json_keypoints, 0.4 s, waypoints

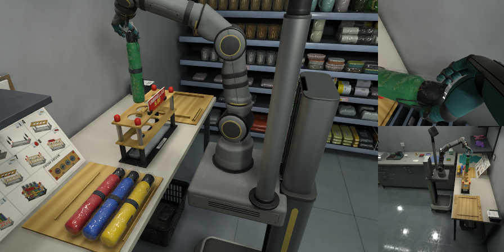R 465 -78 1352, -9 -67 -73, 98 -18 5, 49, tips 13 9 105, 17 69 106, 3 70 106. Base. Camera -23 746 1524, 27 -82 -51, -95 -31 -2
{"arm": {"points": [475.8, 2.8, 1440.0, 431.4, -71.8, 1350.3, 498.8, -84.1, 1353.4], "thumb": [13.3, 8.5, 104.6], "index": [17.4, 69.1, 105.5], "middle": [3.3, 70.2, 105.8]}, "base": [0.0, 0.0, 0.000]}

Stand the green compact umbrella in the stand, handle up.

{"arm": {"points": [472.8, -75.7, 1428.0, 435.9, -151.8, 1338.7, 488.5, -161.4, 1341.2], "thumb": [12.8, 25.6, 102.6], "index": [17.0, 58.8, 104.5], "middle": [3.9, 64.3, 104.9]}, "base": [0.0, 0.1, 0.000]}
